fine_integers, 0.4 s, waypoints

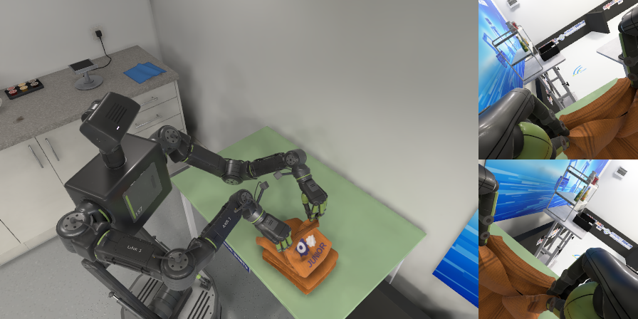R 563 117 995, 28 10 -96, 95 -21 25, 0, tips 16 38 124, 21 50 126, 4 48 124, -13 47 122, -27 49 109. L 615 254 994, 14 -27 -95, -85 46 -25, 0, tips 16 -40 124, 21 -52 126, 3 -51 124, -13 -47 122, -28 -49 109. Base. Camera 732 -515 1986, -34 65 -68, 91 42 -4
56331,11702,99450,23281,19113,4250,0,1560,3770,12399,2136,4999,12556,429,4783,12387,-1279,4714,12190,-2716,4909,10922,61483,25396,99399,15540,-26714,4797,0,1574,-4048,12378,2098,-5185,12610,340,-5084,12400,-1293,-4707,12179,-2804,-4929,10908,0,0,0

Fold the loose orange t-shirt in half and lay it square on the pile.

59264,10534,102593,22758,18802,4684,5,2084,7881,10052,1802,2410,11153,502,3826,11836,-1281,4799,12194,-2706,4908,10922,64404,24198,102580,15633,-27038,5636,0,2097,-7970,9996,1888,-2611,11335,473,-4145,11871,-1293,-4701,12180,-2794,-4926,10909,-3,-3,-2
